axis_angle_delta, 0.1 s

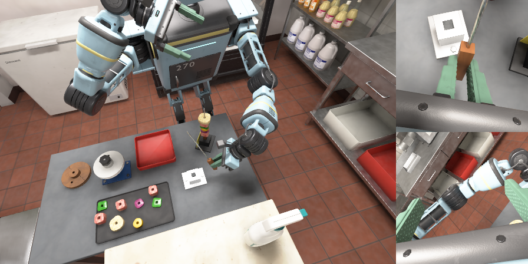R 383 -92 539, 44 78 -45, 67 -61 -41, 110. L 566 -98 105, -25 -58 -78, -86 50 -10, 15. Base. Camera 887 -255 824, -56 17 -81, 36 93 -5

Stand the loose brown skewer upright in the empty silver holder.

right position: 0.0 0.0 0.0
left position: -1.6 -1.6 0.3; rotation: -0.59 0.51 0.63 9.4; gripper: 0.0
base: 0.0 0.0 0.0
